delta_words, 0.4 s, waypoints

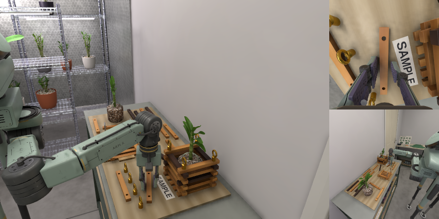R -47 602 680, 0 100 0, 100 0 7, 30. Base. Camera 1454, 1 41 91, 100 -2 0

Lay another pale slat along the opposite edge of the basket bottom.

R right 0 tipaway 0 close 21 B500500500
